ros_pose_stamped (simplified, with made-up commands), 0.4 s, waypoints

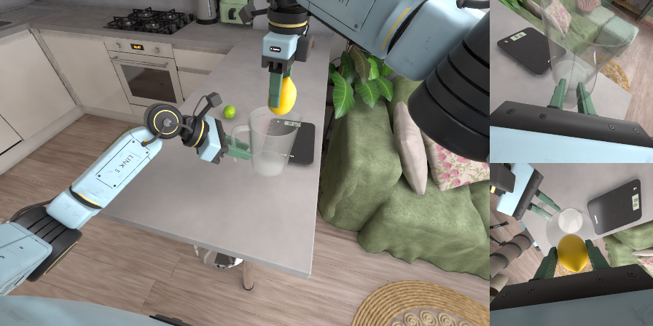R 532 75 292, 0 -1 -100, 99 -14 0, 53. L 498 140 141, 40 -71 -58, -87 -49 1, 22. Camera 98 23 534, 66 19 -72, 28 -96 0
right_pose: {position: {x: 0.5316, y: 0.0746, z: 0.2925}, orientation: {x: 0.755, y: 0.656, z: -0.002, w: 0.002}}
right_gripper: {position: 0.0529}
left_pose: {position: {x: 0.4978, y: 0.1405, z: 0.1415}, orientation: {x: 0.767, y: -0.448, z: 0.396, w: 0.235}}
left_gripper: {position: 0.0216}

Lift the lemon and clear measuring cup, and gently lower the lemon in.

right_pose: {position: {x: 0.5345, y: 0.0804, z: 0.2023}, orientation: {x: 0.754, y: 0.656, z: -0.002, w: 0.001}}
right_gripper: {position: 0.0483}
left_pose: {position: {x: 0.4981, y: 0.1407, z: 0.1422}, orientation: {x: 0.766, y: -0.448, z: 0.397, w: 0.235}}
left_gripper: {position: 0.0000}
